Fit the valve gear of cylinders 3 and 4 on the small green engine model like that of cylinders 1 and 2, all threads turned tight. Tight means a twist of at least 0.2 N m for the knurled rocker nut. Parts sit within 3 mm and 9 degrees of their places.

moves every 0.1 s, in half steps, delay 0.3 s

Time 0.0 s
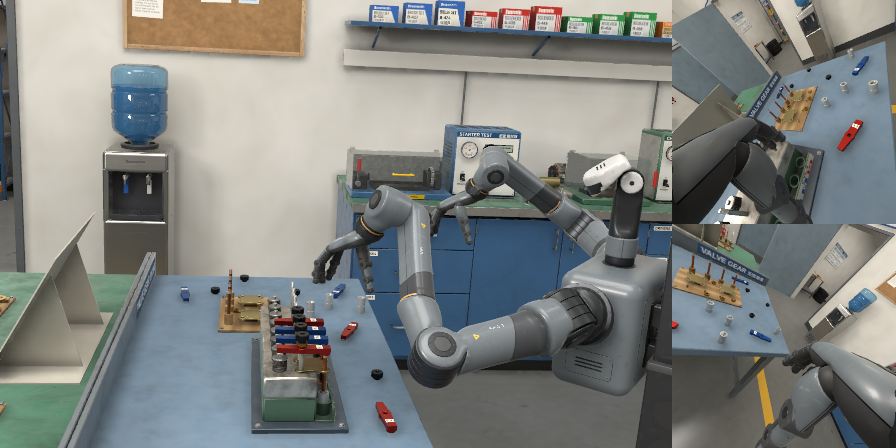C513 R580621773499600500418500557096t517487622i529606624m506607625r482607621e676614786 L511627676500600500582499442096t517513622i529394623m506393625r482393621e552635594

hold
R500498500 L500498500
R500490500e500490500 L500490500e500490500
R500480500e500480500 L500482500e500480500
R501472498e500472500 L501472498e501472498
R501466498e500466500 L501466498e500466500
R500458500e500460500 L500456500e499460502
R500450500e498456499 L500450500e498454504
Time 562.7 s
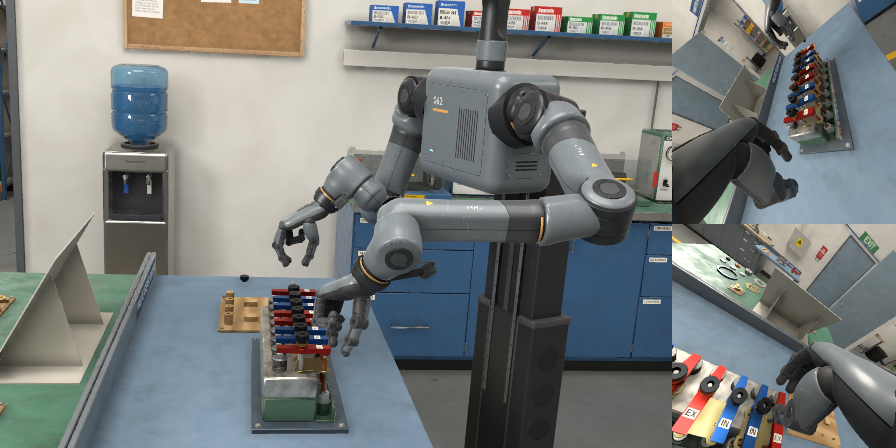C513 R483612672500600500401500512024t514526623i525568624m506566624r487541562e533596750 L506619566487599489566500425013t516474623i525433625m506457574r487460567e611557570

hold
hold
hold
R498502504
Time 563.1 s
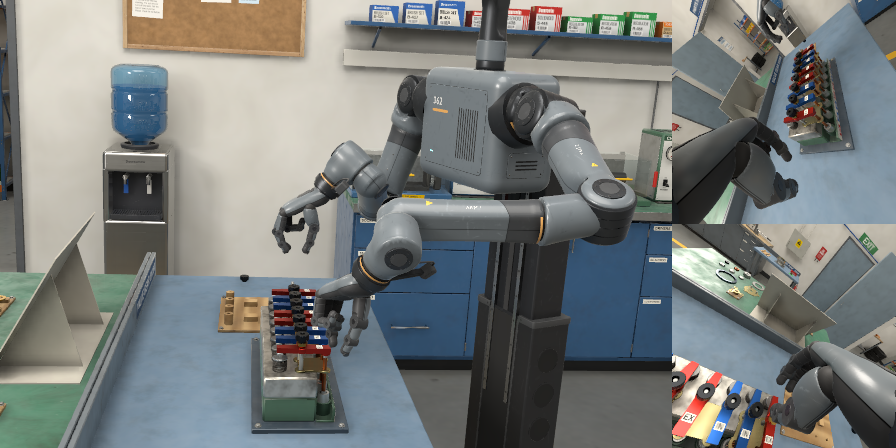C513 R483606672500600500401500512026t516526623i525568625m506568624r487540566e531595747 L506619566487599489566500425013t516474623i525433625m506457574r487460567e611557570

R490508511504498497500
R479514523510494494500
R467520539516488490500e494496517
R453524555520484487500e495494524
R443526570521480484500e493490532
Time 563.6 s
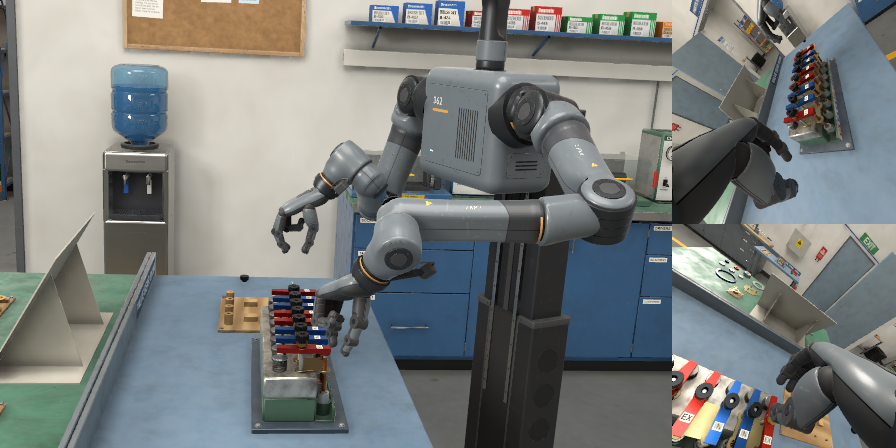C513 R482607673501600501401501511026t517526623i525568625m506568624r487541567e531595748 L506619566487599489566500425013t516474623i525433625m506457574r487460567e611557570

R436526584522476482500e491486540
R431522602521474479500e492482547
R427518618520470479500e492478552
R424516634515468479500e495474558
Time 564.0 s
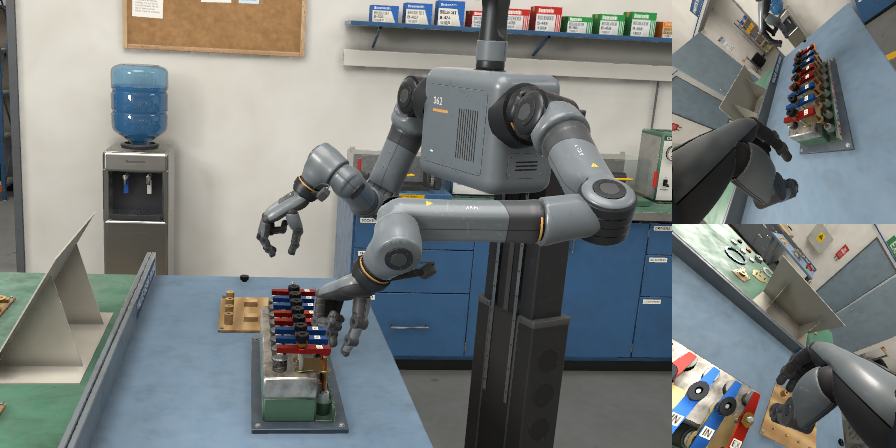C513 R473612684510598516400510500026t517526623i525568625m506568624r487541567e529594753 L506619566487599489566500425013t516474623i525433625m506457574r487460567e611557570

R425514650511466479500e499470564
R433512661504466478500e506464568
R441506667497468483500
R450496672489472490500
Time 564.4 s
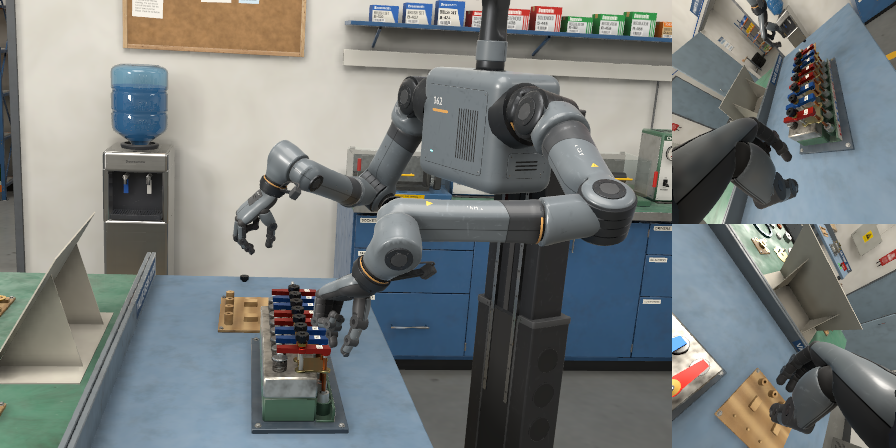C513 R457616710520592533406527481026t517526623i525568625m506568624r487541567e528589764 L506619566487599489566500425013t516474623i525433625m506457574r487460567e611557570

R460494674484478496500e527452572
R475496671478488500500e534448571
R487494664474498507500e539446564
R494488651473508513500e543446557
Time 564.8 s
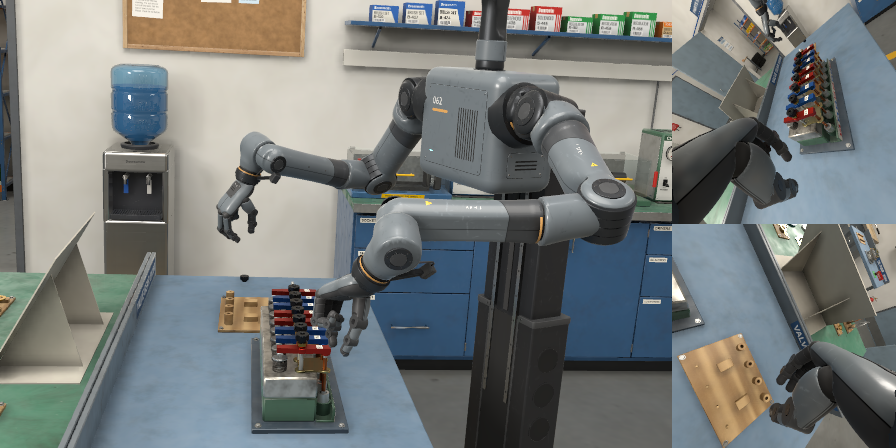C513 R445618747524590536417539459026t517526623i525568625m506568624r487541567e531581779 L506619566487599489566500425013t516474623i525433625m506457574r487460567e611557570

R498480638474514516500e540448549
R500472625478518518500e536450540
R500468607483518521500e531456531
R497466590487516518500e526462524
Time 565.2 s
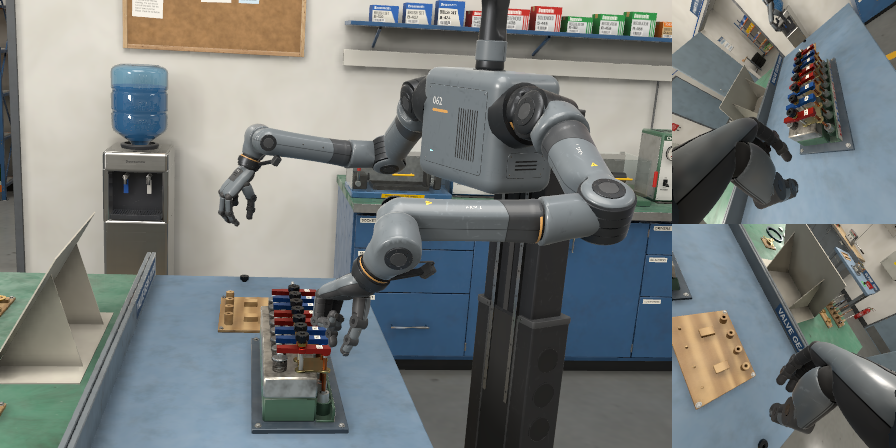C513 R441616782519596519417526451026t517526623i525568625m506568624r487541567e539569793 L506619566487599489566500425013t516474623i525433625m506457574r487460567e611557570

R498468571490514515500e517468520
R499472551494510513500e513476513
R499482529496506507500e510486507
R499494511e503494504
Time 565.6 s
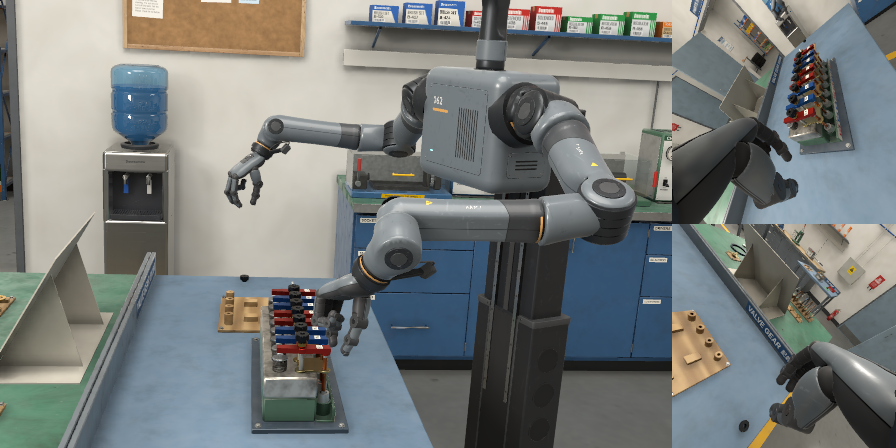C513 R440610805506600503409507459026t517526623i525568625m506568624r487541567e545559800 L506619566487599489566500425013t516474623i525433625m506457574r487460567e611557570

R499498502
hold
R500500500
Rt500498500i500502500m500502500
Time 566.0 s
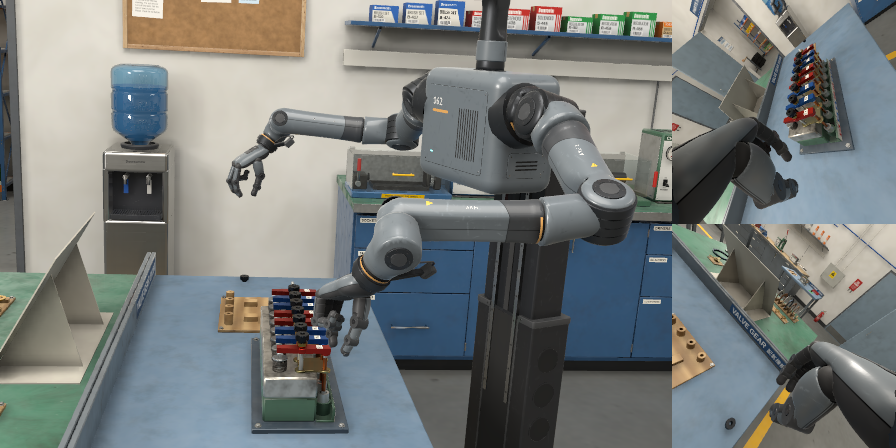C513 R440606813500600500407500464026t517526623i525568625m506568624r487541567e547556802 L506619566487599489566500425013t516474623i525433625m506457574r487460567e611557570

R498508499
R497516496
R499534497
R500556500
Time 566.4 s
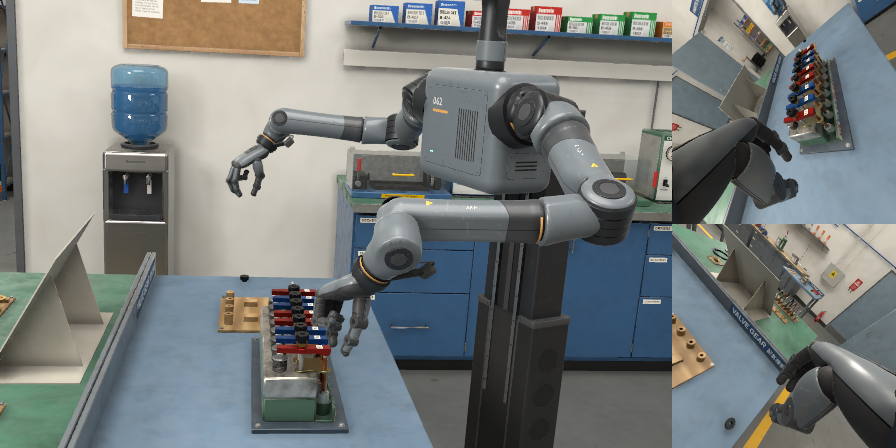C513 R440606813501600500407501464028t517525623i526569625m506569624r487541567e547555802 L506619566487599489566500425013t516474623i525433625m506457574r487460567e611557570

R502578501
R502592501
R503602499
R503604499
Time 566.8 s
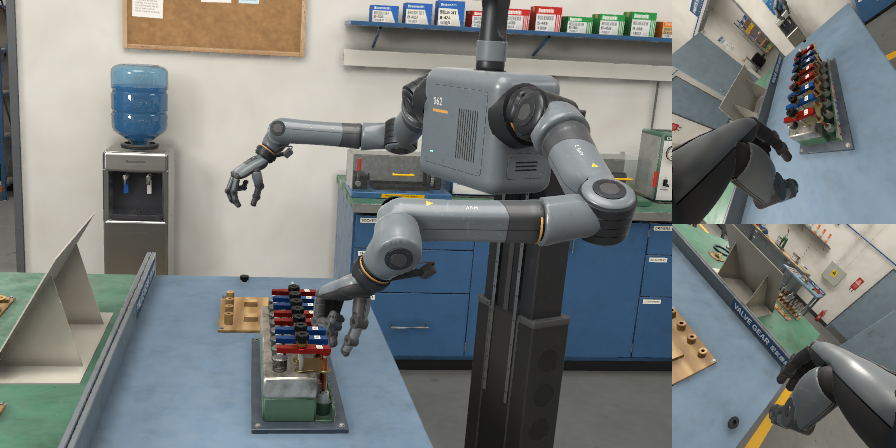C513 R439615812501600500407501464030t516524623i526570625m506570624r487541567e546558801 L506619566487599489566500425013t516474623i525433625m506457574r487460567e611557570

R502600501
R502596501
R502588501
R503578499
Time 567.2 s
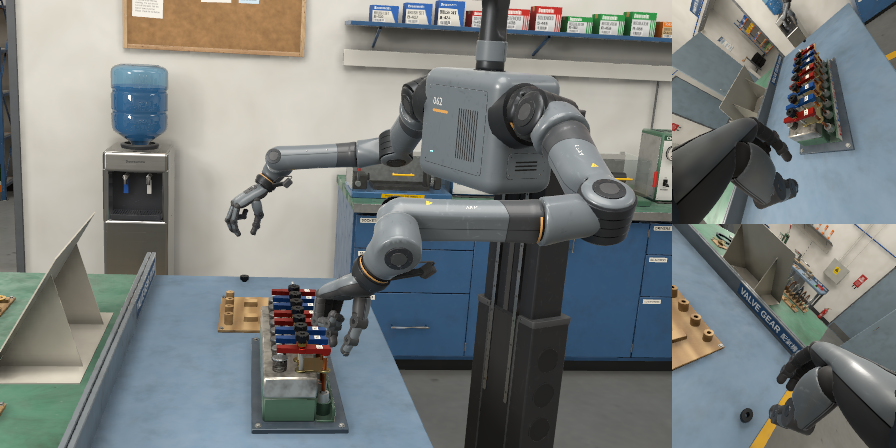C513 R440637812501600499407501464030t516524623i526570625m506570624r487541567e543566796 L506619566487599489566500425013t516474623i525433625m506457574r487460567e611557570

R503560499
R502548501
R500530500
R500518500
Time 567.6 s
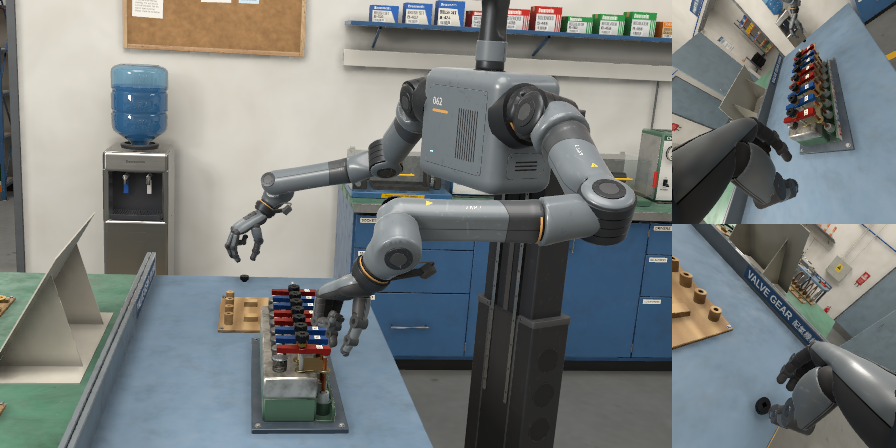C513 R440656812501600499407500464030t516524623i526570625m506570624r487541567e536573789 L506619566487599489566500425013t516474623i525433625m506457574r487460567e611557570

R500510500
hold
R500500500
hold
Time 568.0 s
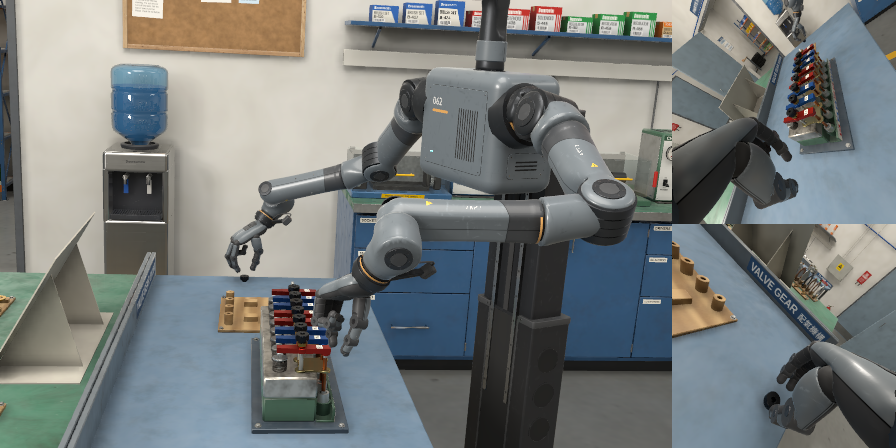C513 R440662812501600500407500464030t516524623i526570625m506570624r487541567e531575786 L506619566487599489566500425013t516474623i525433625m506457574r487460567e611557570

hold
R502506501
R502514501
R503520499
R503524499
R502520501
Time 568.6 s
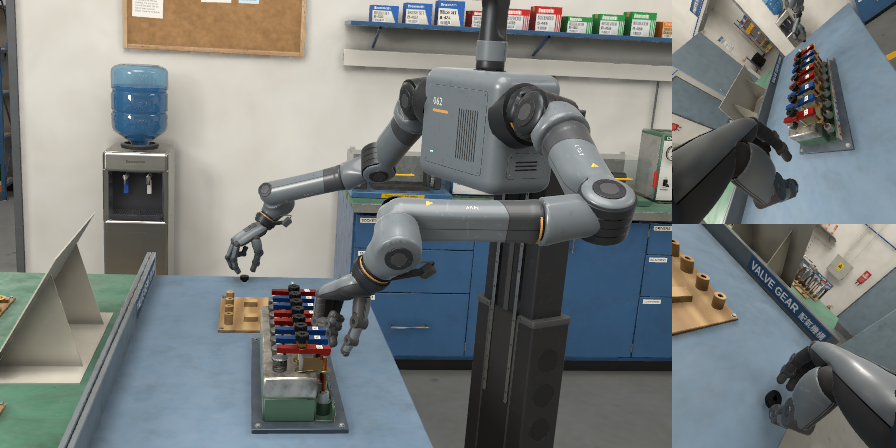C513 R440663812500600500407500464030t516524623i526570625m506570624r487541567e531575785 L506619566487599489566500425013t516474623i525433625m506457574r487460567e611557570

R499512502
R500506500
hold
hold
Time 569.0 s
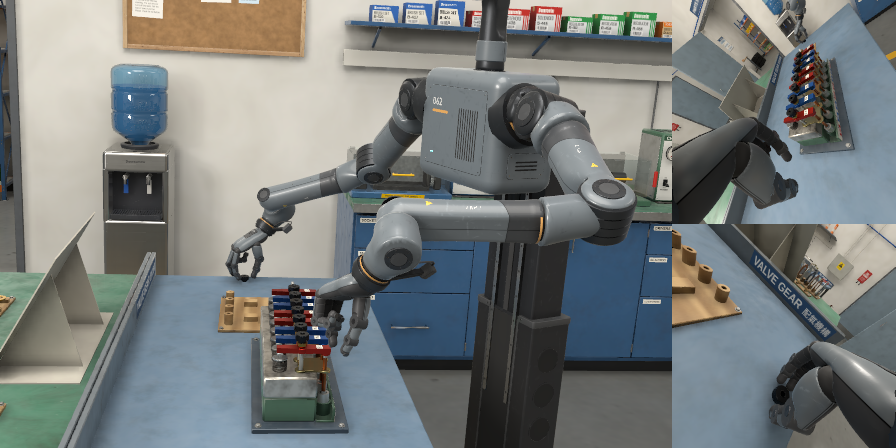C513 R441668812500600499407500464030t516524623i526570625m506570624r487541567e527576783 L506619566487599489566500425013t516474623i525433625m506457574r487460567e611557570

hold
Rt500505500i500495500m500495500
hold
hold
Rt500504500i500495500m500495500
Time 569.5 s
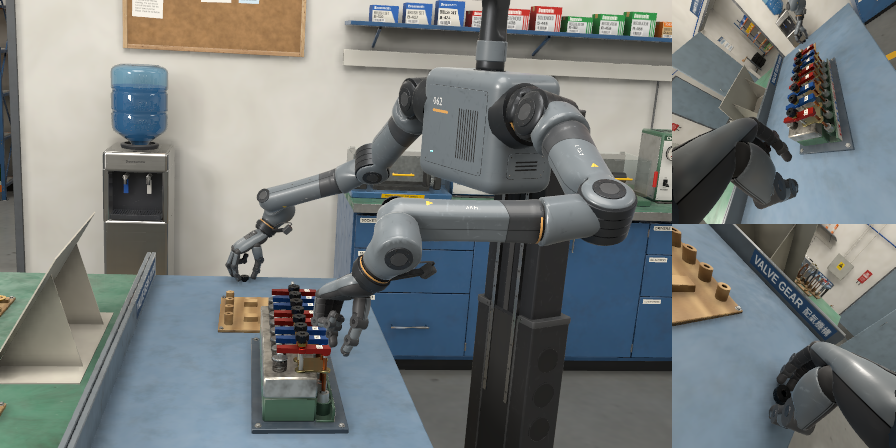C513 R441668812500600500407500464030t516524623i526570625m506570624r487541567e527576783 L506619566487599489566500425013t516474623i525433625m506457574r487460567e611557570

Ri500495500m500495500
Rt500498500i500497500m500499500
Rt501503499i500500499m500500499
Rt501508498i500499499m500498499r500500497
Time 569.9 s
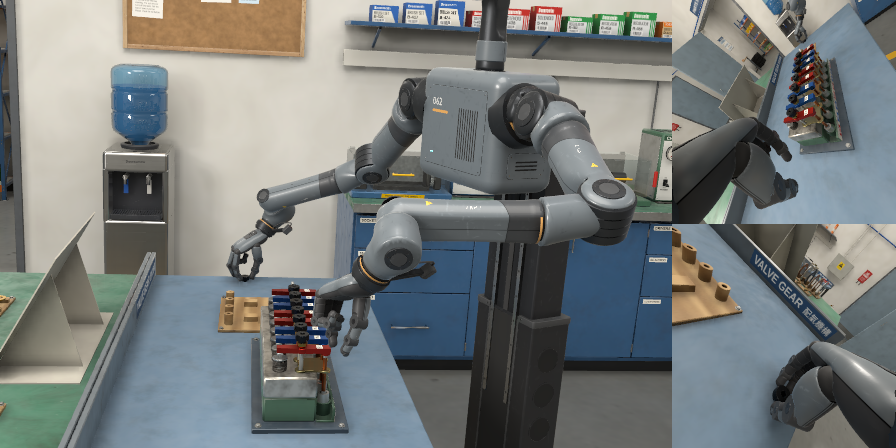C513 R441668812500600500407500464020t517528623i525565625m506565625r487541567e527576783 L506619566487599489566500425013t516474623i525433625m506457574r487460567e611557570

Rt501511498i500497499m500497499
Rt501509498m500496499r500500497
Ri500495499m500495498r500500497
Rt501508498i500494499r500500497
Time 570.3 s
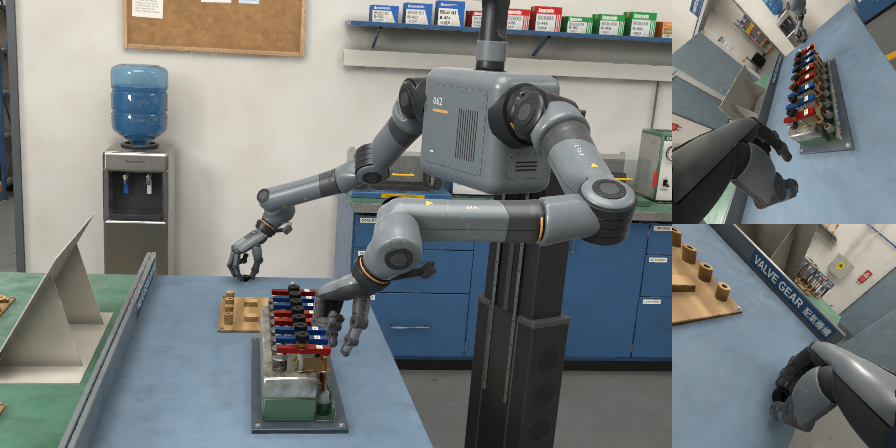C513 R441668812500600500407500464019t517528623i525564624m506564624r487541566e527576783 L506619566487599489566500425013t516474623i525433625m506457574r487460567e611557570

R500496500r500500497
R500492500r500500497
R499488502
R499484502t500509498r500501497
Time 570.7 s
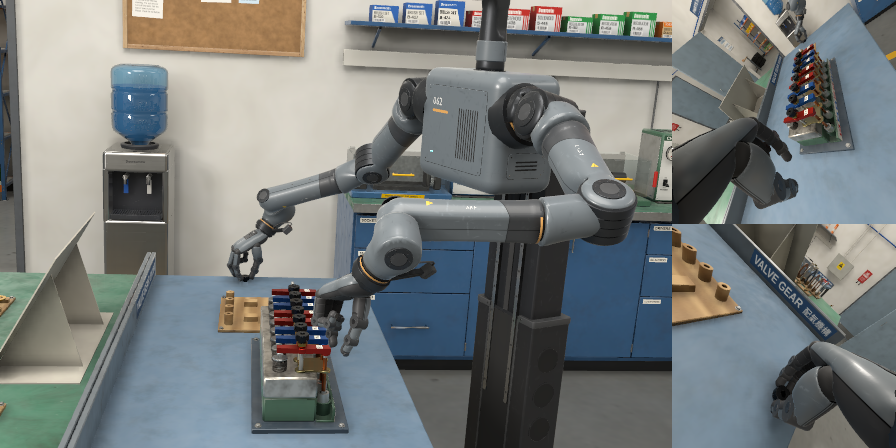C513 R441668812500600500407500464017t517530623i525564625m506564624r487541562e527576783 L506619566487599489566500425013t516474623i525433625m506457574r487460567e611557570

R500480500
R501480498
R500484500t501509498r500501499
R500490500
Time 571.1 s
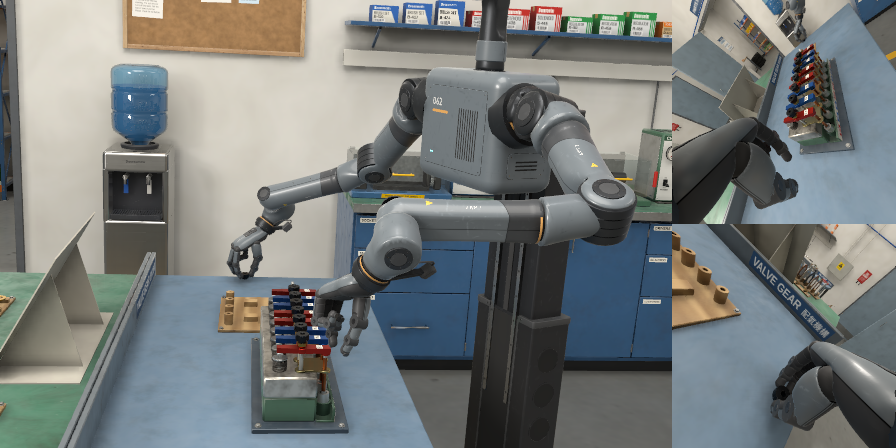C513 R441666812500600500407500464017t517530623i525563625m506563624r487541559e529576784 L506619566487599489566500425013t516474623i525433625m506457574r487460567e611557570

R500496500498498499500
hold
hold
hold
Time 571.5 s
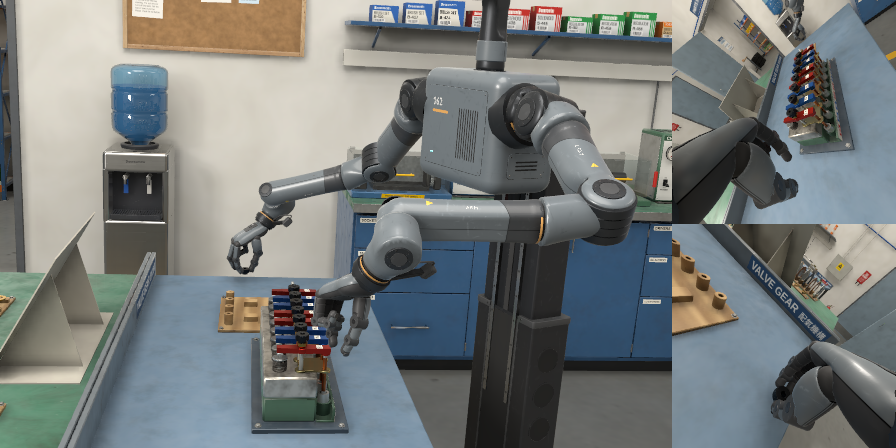C513 R441663812500600500407500464017t516530623i525563625m506563624r487542557e531575786 L506619566487599489566500425013t516474623i525433625m506457574r487460567e611557570

hold
R502490501
R501478498
R504460493500498500500
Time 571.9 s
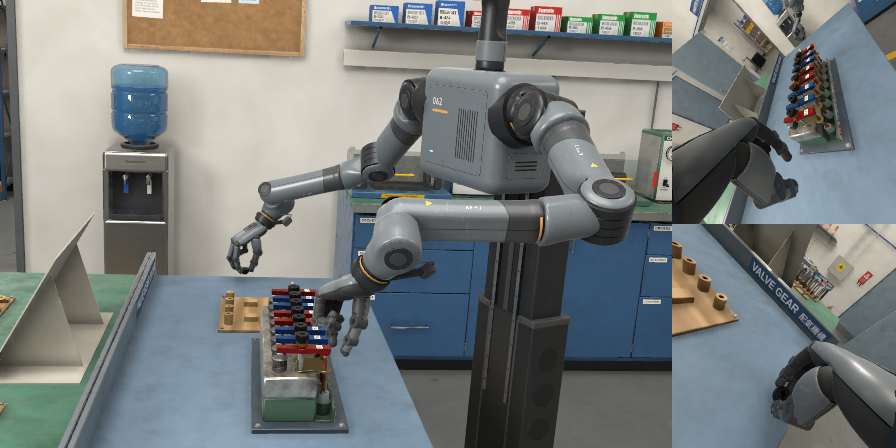C513 R441663812501600499407500463017t516530623i525563625m506563624r486542557e531575785 L506619566487599489566500425013t516474623i525433625m506457574r487460567e611557570

R507448481500492500500e539482529
R514454458500480500500
R522468433500468500500
R526476421499464502500
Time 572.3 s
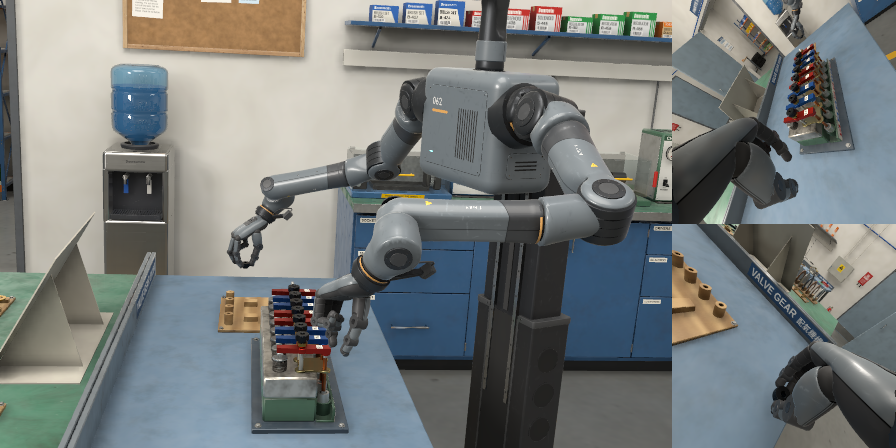C513 R441656811501600499408501462017t516530623i525563625m506563624r486542557e534574788 L506619566488599489566500425013t516474623i525433625m506457574r487460567e611557570

R524476420499464502500
R524476420498462499500
R524478420498462499500
R524476420498462499500
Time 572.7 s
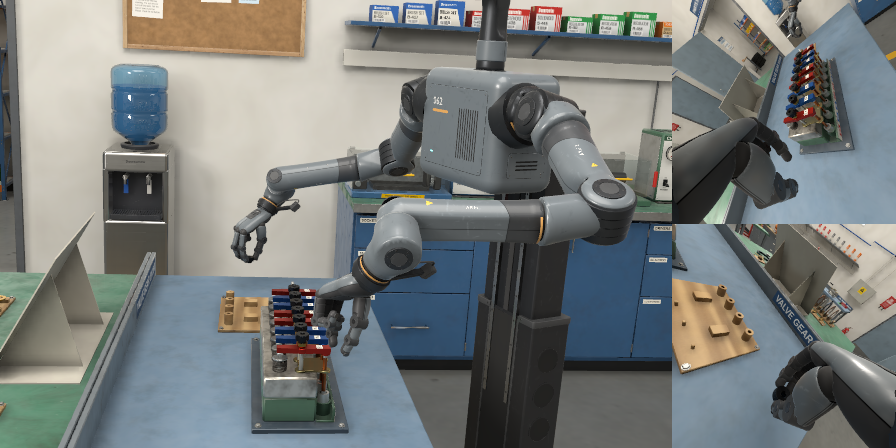C513 R446649797500600500419500442017t516530623i525563625m506563624r486542557e543572792 L506619566487599489566500425013t516474623i525433625m506457574r487460567e611557570

R526476421498462499500
R526476421500462500500
R526476421500462500500
R524476420498462499500
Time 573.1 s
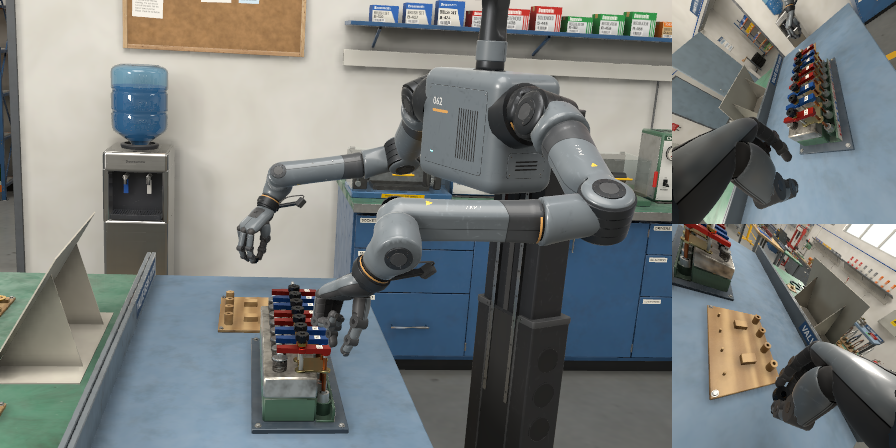C513 R451644780500600499438500421017t516530623i525563625m506563624r486542557e547570794 L506619566487599489566500425013t516474623i525433625m506457574r487460567e611557570

R526476421498464499500
R524476420500464500500e486490506
R526476421500462500500
R526476421498462499500
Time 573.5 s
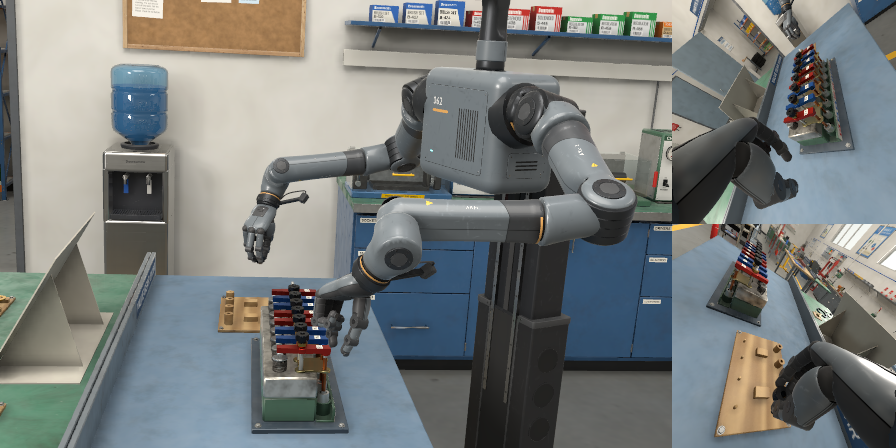C513 R456639762500600499463500407017t516530623i525563625m506563624r486542557e548569795 L506619566487599489566500425013t516474623i525433625m506457574r487460567e611557570

R523476422498464499500
R524476420498464499500
R526476421500464500500
R526476421500462500500
